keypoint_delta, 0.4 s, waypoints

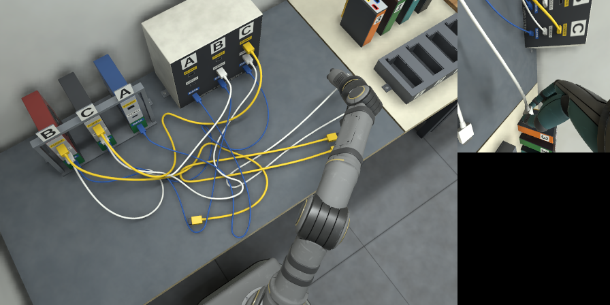R 312 1007 627, 47 77 43, -68 0 74, 6, tips 13 26 104, 13 52 105, 5 38 53. Base. Camera 1127, 0 92 38, 100 0 0

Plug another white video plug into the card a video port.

R460425473470501531472501514t504527488i505474488m500500500 B500500500
